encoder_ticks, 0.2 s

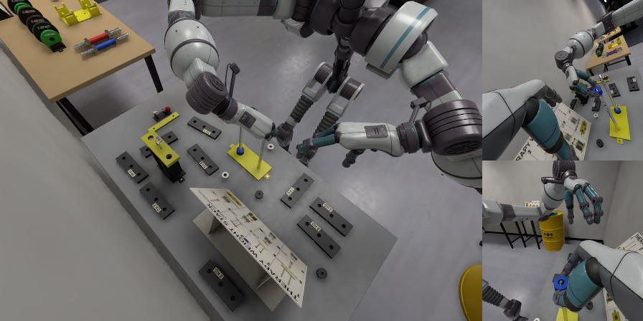R joints 125 32 -97 96 143 -68 -26, 583 59 298, -57 0 -82, 0 100 0, 17, tips 23 30 153, 24 79 155, 9 55 79. L joints 68 67 -13 124 98 -70 -6, 598 263 385, 18 -24 -95, -59 75 -30, 119, tips 21 14 152, 30 -130 154, 6 -130 154. Torso joints 435. Base. Camera 983 302 881, -38 -33 -87, -70 72 3
3476,2411,945,3136,3675,1272,1758,17,23,30,153,24,79,155,9,55,79,2820,2813,1906,3460,3162,1252,1980,119,21,14,152,30,-130,154,6,-130,154,435,0,0,2048

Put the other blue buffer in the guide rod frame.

3458,2409,933,3137,3663,1288,1743,2,24,43,151,24,68,152,9,55,79,2823,2812,1905,3459,3163,1251,1980,119,21,14,152,30,-130,154,6,-130,154,433,0,0,2048
